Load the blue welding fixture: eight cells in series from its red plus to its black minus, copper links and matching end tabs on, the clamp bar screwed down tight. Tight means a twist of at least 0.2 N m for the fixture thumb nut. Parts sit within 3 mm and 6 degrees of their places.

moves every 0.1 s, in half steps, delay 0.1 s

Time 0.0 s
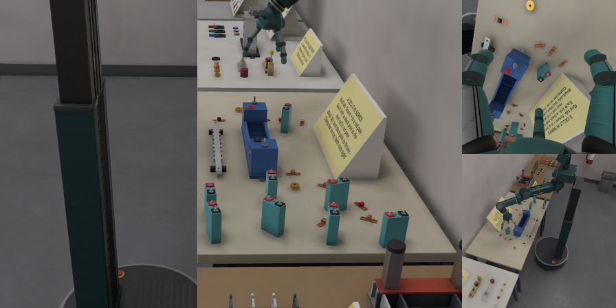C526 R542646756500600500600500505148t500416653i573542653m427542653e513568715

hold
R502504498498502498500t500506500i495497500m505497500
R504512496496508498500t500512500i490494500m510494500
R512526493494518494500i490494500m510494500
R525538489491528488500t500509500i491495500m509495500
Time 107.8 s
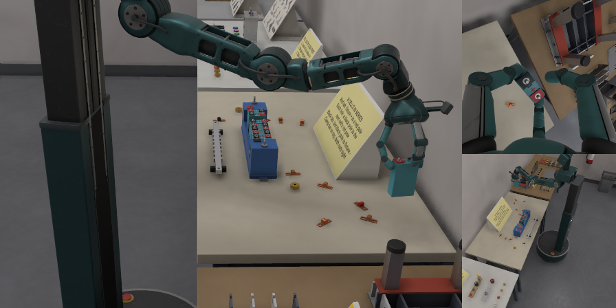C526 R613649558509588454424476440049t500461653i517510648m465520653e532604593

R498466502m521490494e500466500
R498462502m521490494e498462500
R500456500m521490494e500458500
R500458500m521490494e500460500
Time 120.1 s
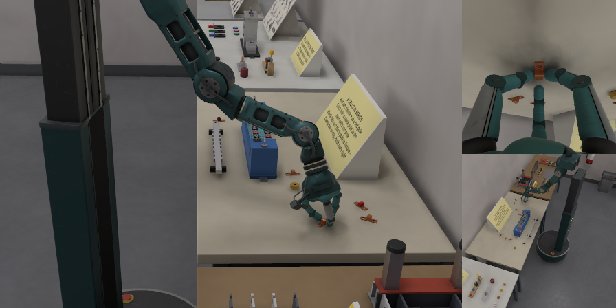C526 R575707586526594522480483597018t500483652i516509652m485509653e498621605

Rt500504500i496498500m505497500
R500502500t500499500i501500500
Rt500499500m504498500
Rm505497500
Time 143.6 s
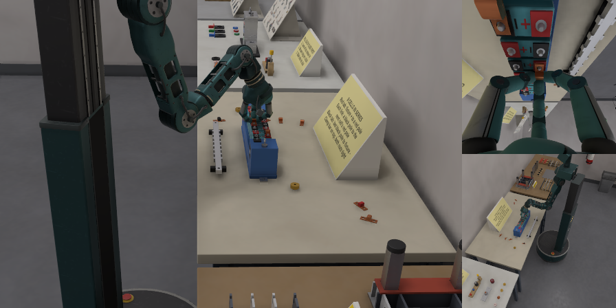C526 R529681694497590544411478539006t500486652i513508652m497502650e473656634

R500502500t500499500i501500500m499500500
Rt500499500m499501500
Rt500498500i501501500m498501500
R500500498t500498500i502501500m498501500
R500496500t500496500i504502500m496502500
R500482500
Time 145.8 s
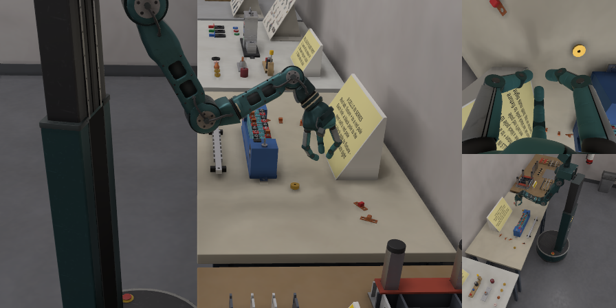C526 R580686631521598505417516553025t500480652i518510653m482510652e492651623

R569538395480496491500
R569540395480494491500
R568538397482492490500
R560536402485490492500
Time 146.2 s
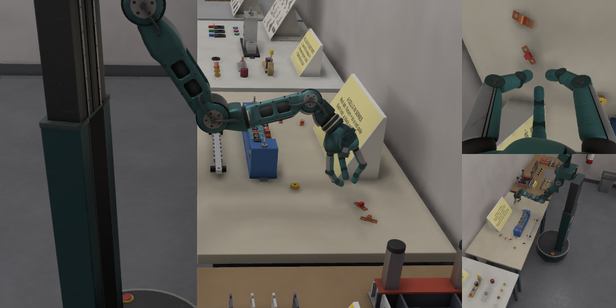C526 R595694608526596492416527548025t500480652i518510653m482510652e500647617

R554532411487490494500
R539524434491492493500
R526516456493494495500
R513508480
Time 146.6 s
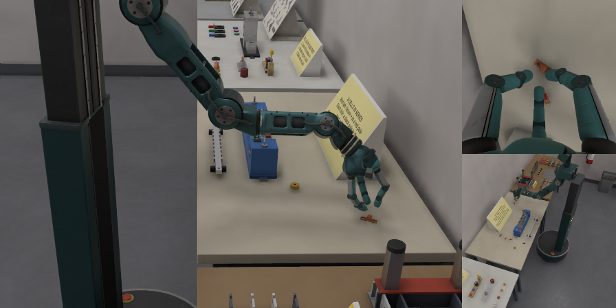C526 R605700591530594486415533540025t500480652i518510653m482510652e508641611

R505502495
hold
hold
hold
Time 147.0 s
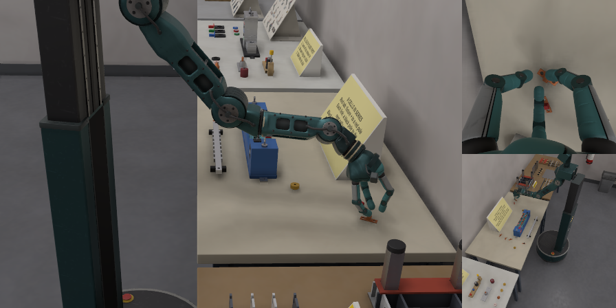C526 R606701590531594486415534539025t500480652i518510653m482510652e508641611

hold
hold
R500502502
hold
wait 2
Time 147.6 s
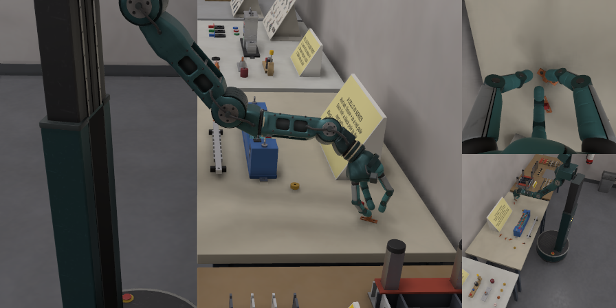C526 R606701590531594486415534539025t500480652i518510653m482510652e508640611

R500512500
R500524500
R498528500
R498524500t500502500i497498500m502499500
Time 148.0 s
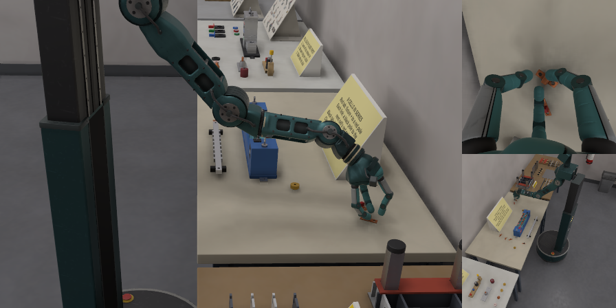C526 R606705590531594486415534539025t500480652i518510653m482510652e509640611

R500514500t500505500i495497500m504498500
R500506500
Rt500505500i495497500m504498500
Rt500505500i495497500m504498500
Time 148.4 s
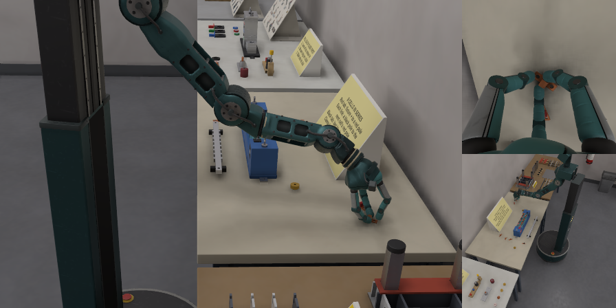C526 R606707590531594486415534539016t500485652i514508653m485509653e510639611

Ri500500499m499500500
Rt500505500i500500499
Rt500505500
hold
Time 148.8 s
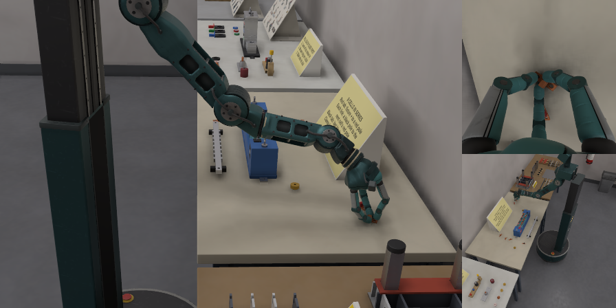C526 R606707590531594486415534539012t500490652i514508652m485509652e510639611

Rt500505500
Rt500501499i497498499m502499499
Rt500503498i493496497m507496497
Rt500505496i489494494m511494495
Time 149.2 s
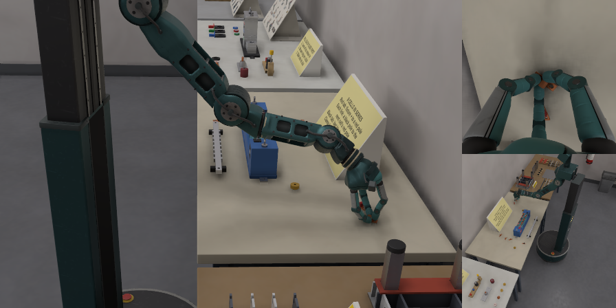C526 R606707590531594486415534539008t500494651i513507652m485508652e510639611

Rt500507496i488493493m512493494
R500496500
R500482500
R498468502502502500500t500504498
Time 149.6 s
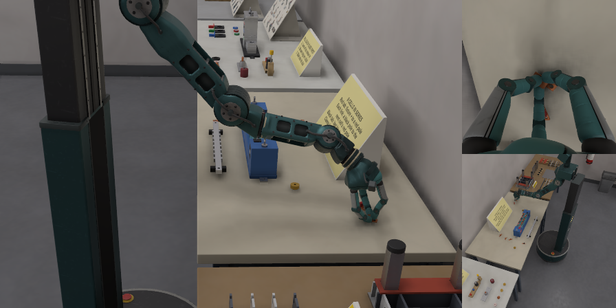C526 R606705590531594486415534539005t500496650i512507652m486508652e509640611

R492466511515518504500
R483470523529538508500
R477474534542558508500m512494494
R471484539548570509500
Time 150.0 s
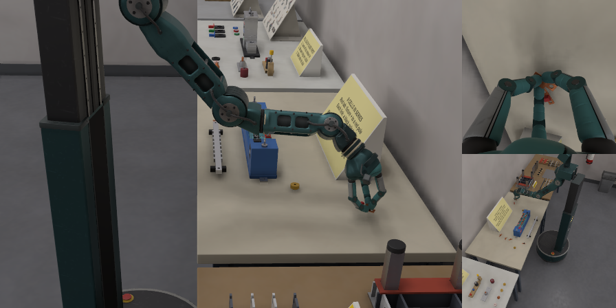C526 R602699595526597497426522564005t500496650i512507652m486508652e509640612

R470490541548576507500
R472494541548580507500
R472498543545582505500m512494494
R474500542541584506500m512494494
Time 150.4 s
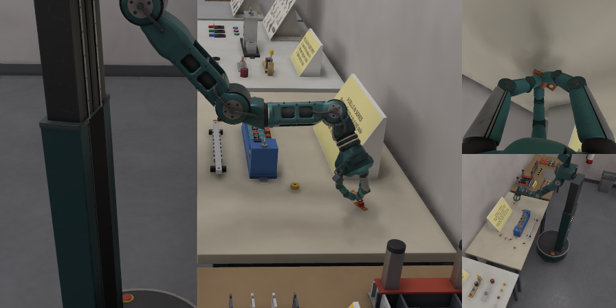C526 R596698604526595516474491596005t500496650i512507652m486508652e511639614

R472504545539584506500m512494494
R472504545539584506500m512494494
R471506549537586507500m512494494
R473504550537586507500m512494494
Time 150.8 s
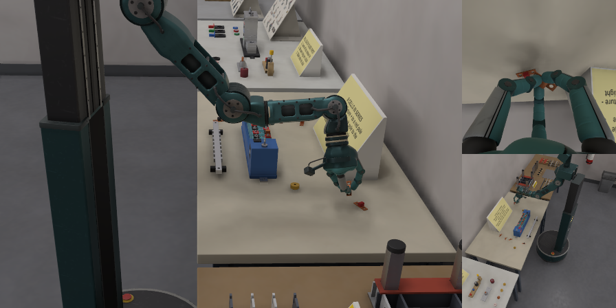C526 R591699614535590524533464587005t500496650i512507652m486508652e510639616

R472504555537586507500i488494494m512494494
R470504557537584507500i488494494m512494494
R469502561538584509500i488494494m512494494
R465500566538584509500i488494494m512494494
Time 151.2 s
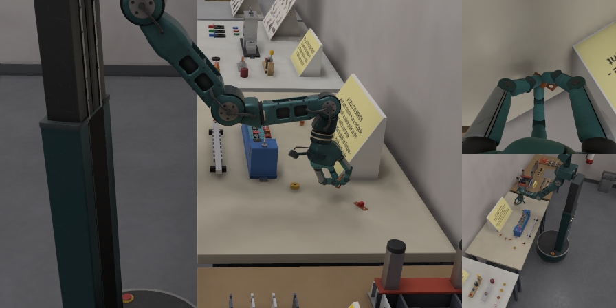C526 R585699626546586522576449540005t500496650i512507652m486508652e506643618

R462496572540584510500i488494494m512494494
R459492579541582514500i488494494m512494494
R458484585539580520500i488494494m512494494
R455476592538576525500i488494493m512494493
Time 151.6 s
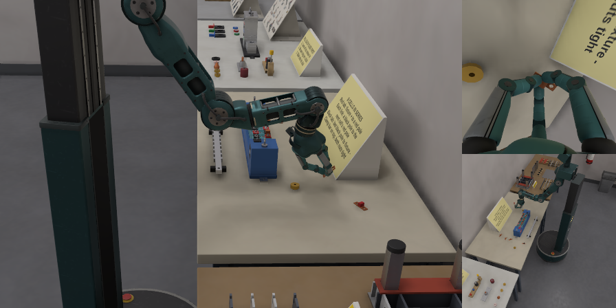C526 R576697642549586516586455476005t500496650i512507652m486508652e498647621

R450466598535572533500i488494493m512494493
R446458601532566540500i488494493m512494493
R445450605528560540500i488494494m512495494
R441446608524558541500t500503498i488495494m512495494
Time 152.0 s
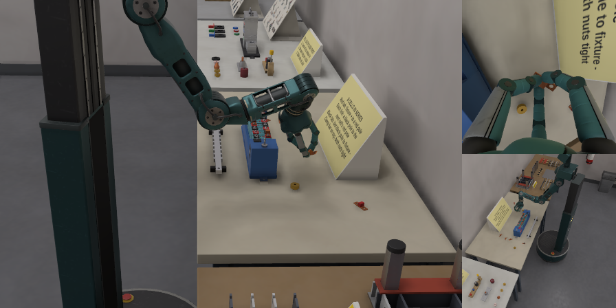C526 R565689662532593515570487430005t500496650i512507652m486508651e496648626

R437444608522556539500i488495494m512495494
R433444607524554537500i488495493m512495494
R431448605526552537500i488495493m512495494
R430454599526550537500i488495493m512495494
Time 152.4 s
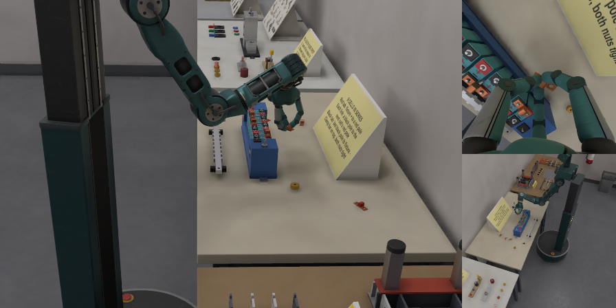C526 R550678685513597521537515408005t500496650i512507652m486508651e493649633

R432468589523546533500i488495494m513495494
R440488573520538529500i488495494m513495494
R461510548513526520500i488495494m513495494
R479524523508514511500i488495493m513495493
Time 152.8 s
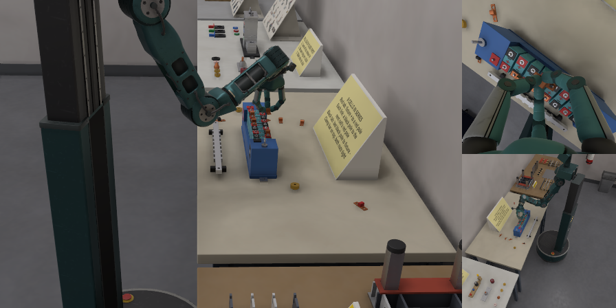C526 R538674701500595532506532405006t500496650i512507652m486508652e486651635

R493520507i488495493m513495493
Ri488495493m513495493
R500500500i488495494m513495494
Ri488495494m513495494
Ri488495494m513495494
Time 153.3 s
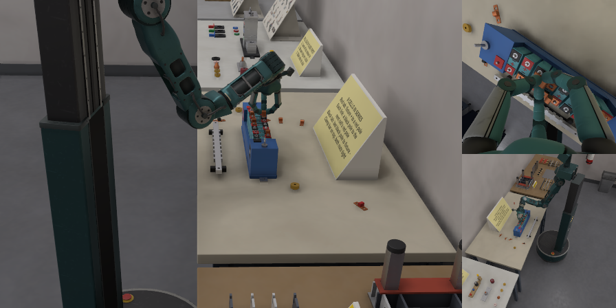C526 R537677702499594534504534406006t500496650i512507652m487508652e485652634

Ri488495494m513495494
R502502500i488495493m513495493
R502504502500502500500i487495493m513495493
R502508502i487495493m513495493
R502510502500502500500i488495494m513495494
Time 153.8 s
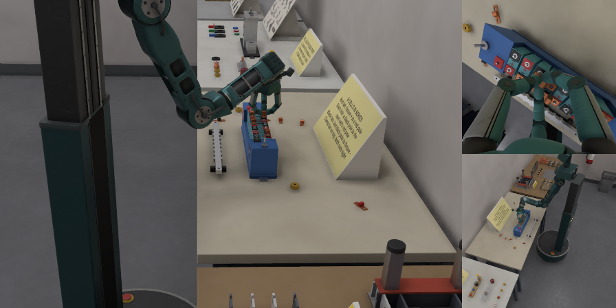C526 R537678702500594534503534406005t500496650i512507651m487508651e485652634

R502512502i488495494m513495494
R500514502i488495494m513495494
R498512500i487495493m513495493
R500506500i487495493m513495493
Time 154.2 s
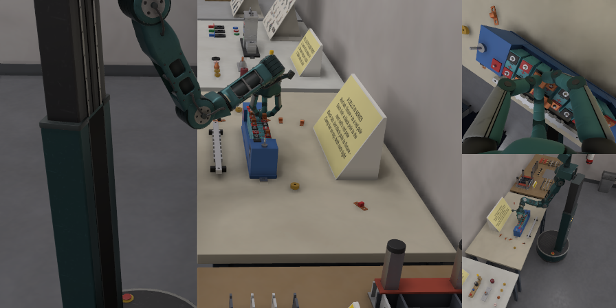C526 R537680703500594534502534406006t500496650i512507652m487508652e484652634

R500502500i487495493m513495493
Ri487495494m513495494
Ri487495494m513495494
Rt500501499i494497497m507498497
R500502500t500501500i500500499m501500500
Rt500499500i501500500m499500500
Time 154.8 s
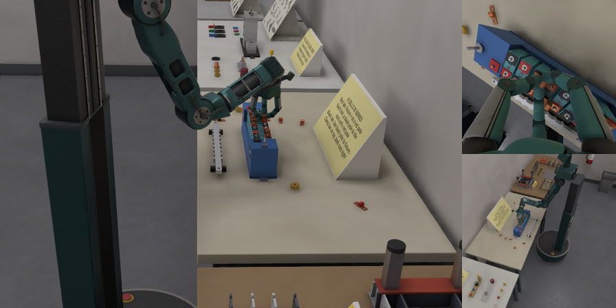C526 R537681703500594534502534406007t500496650i513507652m486508652e484653634

Rt500498500i501501500m499501500
Rt500497500i501501500m498501500
Rt500497500i502501500m498501500
R500490500t500489501i505503500m494503500
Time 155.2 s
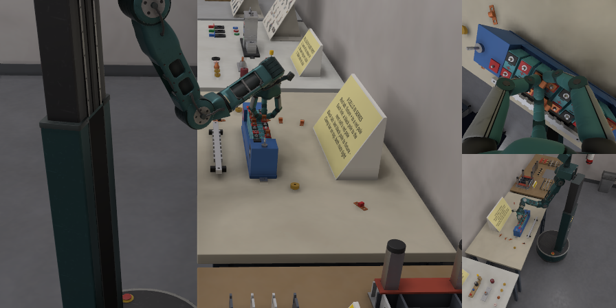C526 R537681703500594534502534406011t500493650i514508652m484509652e484653634

R500474500t500489501i505503500m495503500
R507462491498502500500t500489501i505503500
R520460471493506497500t500494501i502501500
R538470444487510494500t500497501i499500500m501499500
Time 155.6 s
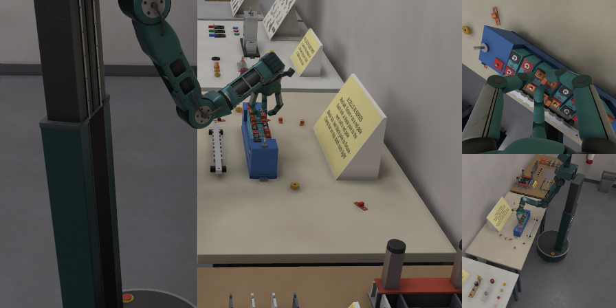C526 R538676701500595533501533405026t500481651i519511652m479512652e486652634

R557492417479514495500m503499501
R568510399475518496500
R571518391473522496500m502499500
R571524389475524498500
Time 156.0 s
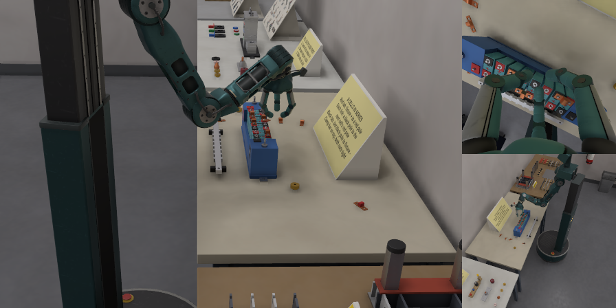C526 R550675683507598518492519402025t500480652i518511652m481511653e491650631

R569526389477524497500
R568526387479526495500
R566528387483526492500
R566530387485526492500
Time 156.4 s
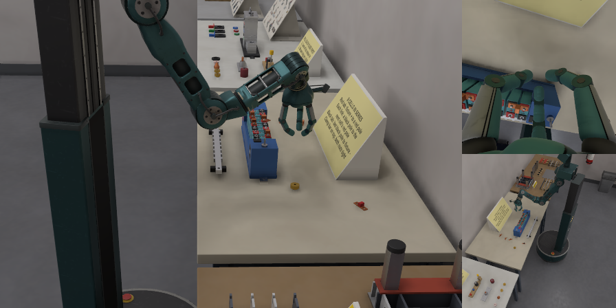C526 R565680659511599501474504404025t500480652i518510652m482510652e495649625

R565530389484526490500
R567532389484526488500
R569534391484524486500
R572540396480520487500
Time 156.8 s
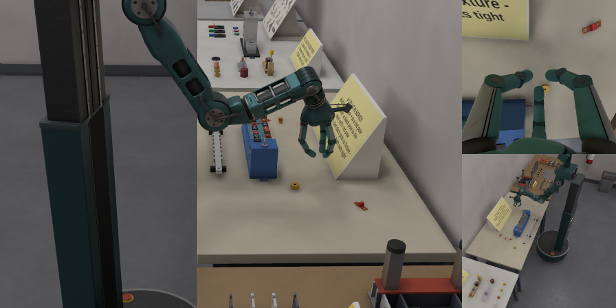C526 R579687635516598488456497410025t500480652i518510652m482510652e499647619

R577546402474516488500
R574548414470510488500
R570546429468504489500
R559538447470500490500
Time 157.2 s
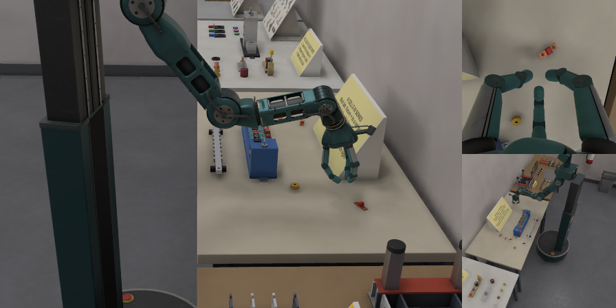C526 R595696615522592469447484417025t500480652i518510652m482510652e508641617

R543524465477498493500
R526514482485498494500
R511506494493498497500
hold
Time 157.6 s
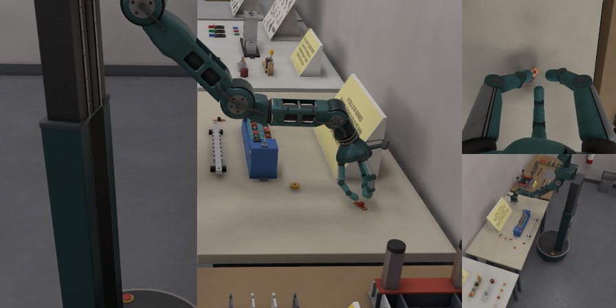C526 R603701607525586456446474420025t500480652i518510652m482510652e513636617

hold
R498500500
hold
hold
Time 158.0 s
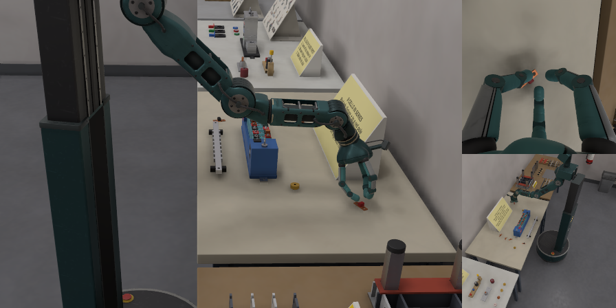C526 R603701607526586456447474419025t500480652i518510652m482510652e513636617

R500514500
R500526502
R500528502
R500522500t500502500i499499500m502499500
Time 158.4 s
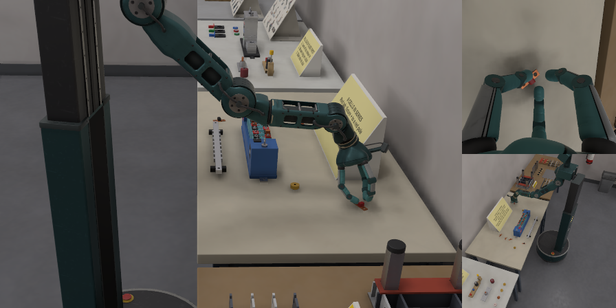C526 R603705607525586456447474419025t500480652i518510652m482510652e514635617

R500514500t500504500i497498500m504498500
R500506500t500504500
R500504500t500504500i497498500m504498500
Rt500504500i497498500m504498500
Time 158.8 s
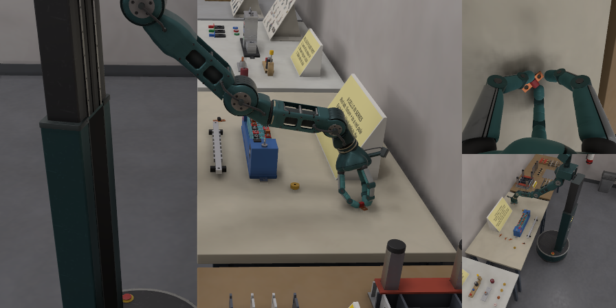C526 R603707607526586456447474419018t500484652i516509652m485509652e515634617

Rt500499501i497498501m499500500
Rt500498500i497498500
Ri496498500
Ri495497500
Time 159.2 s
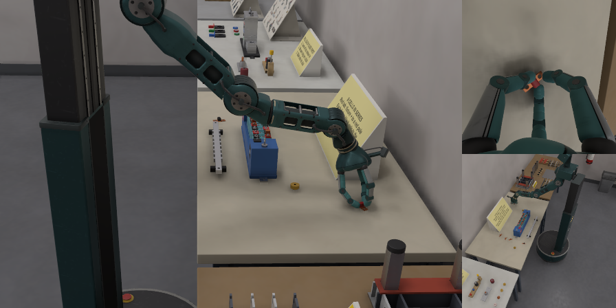C526 R603707607526586456447474419015t500484652i512507652m485509652e515634617

hold
Ri496497500
Ri495497500
Ri499499499m501499499
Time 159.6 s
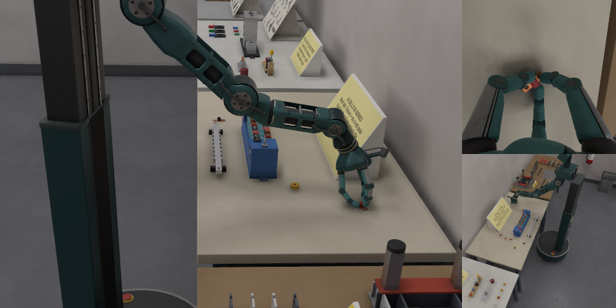C526 R603707607526586456447474419012t500484652i508504653m485509652e515634617

Rt500503499i495497497m506497498
Rt500507497i492495494m510494495
Rt500509496i490494493m512493494
Ri492495494
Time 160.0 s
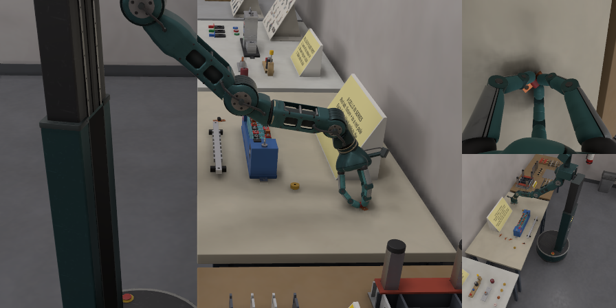C526 R603707607526586456447475419006t500485651i504502651m487508652e515634617

hold
Ri493496495
Ri493496496
R500500500
R500492500e498494500
R500476500e498480500
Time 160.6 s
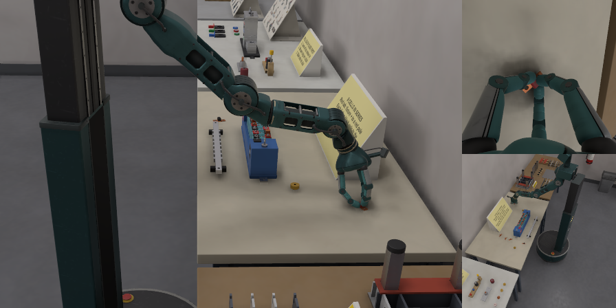C526 R603707607526586456447474419006t500485651i503502650m487508652e515634617

R502458500e498466500
R500448500e496462501
R498450500e496462501
R500456500e498460500
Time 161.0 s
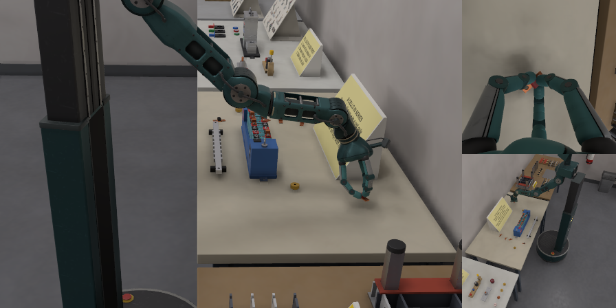C526 R603696607526586456447474419006t500485651i503502650m487508652e514627617

R502460500e500458500
R502460500e500460500
R500462500e498460500
R500460500e498460500
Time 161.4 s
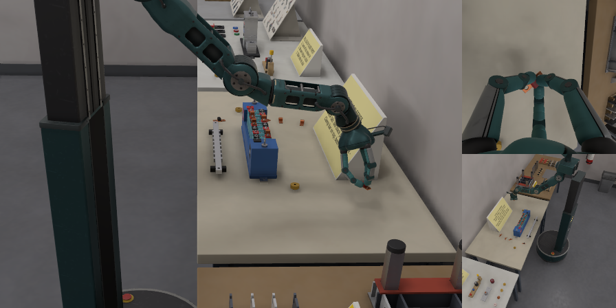C526 R603689607526586456447474419006t500485651i503502650m487508652e514619617

R500466500t500508496m510493494e500458500
R500478500m510493494e504460501
Ri494495496m510492494e502476502
Rm510492494
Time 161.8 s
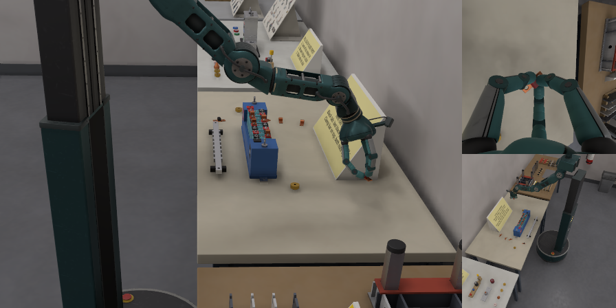C526 R603684607526586456447474419006t500485651i503502650m487507651e515611617

Rm510492494
Rt500507497i496496497m508493495
Rt500505498i498497498m506494497
R496490503i498497498m506494497
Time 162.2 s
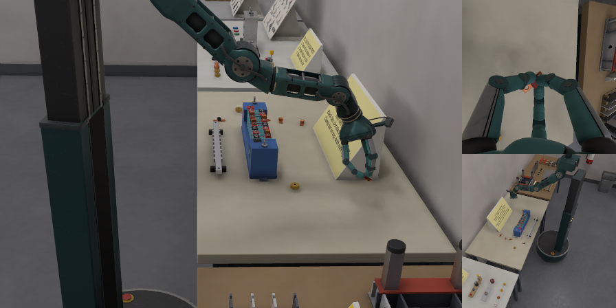C526 R603684607526586456447474419006t500485651i503502650m487508652e515611617

R491474509504496501500t500506498i497497498m506494497
R478464528511488506500i497497498m506494496
R457462553518474512500t500506497i497497498m507493496
R441470579519458517500t500507497i495496497m508493495
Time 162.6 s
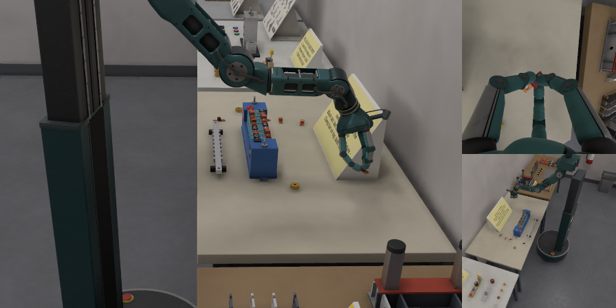C526 R598678614526590465456479413006t500485652i504502651m487508652e509617617

R432478601517442520500t500508496i494495496m509492494
R432486613511432521500t500509496i494495496m510492494
R433492621507426519500i494495496m510492494
R435496623505422518500i494495496m510492494
